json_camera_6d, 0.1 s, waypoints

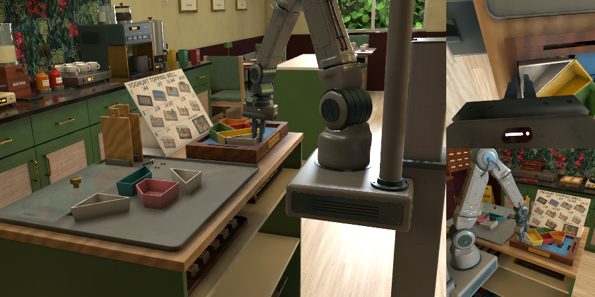R 119 -37 1615, -5 94 33, -93 -17 34, 13. Base. Camera 493, -4 -96 -28
{"arm": {"position": [0.119, -0.037, 1.615], "rotation": [-0.372, 0.287, -0.883, -0.927, -0.170, 0.335], "gripper": 0.013}, "base": [0.000, 0.000, 0.000]}

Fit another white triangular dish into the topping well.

{"arm": {"position": [0.100, -0.065, 1.590], "rotation": [-0.373, 0.290, -0.881, -0.927, -0.169, 0.336], "gripper": 0.013}, "base": [0.000, 0.000, 0.000]}
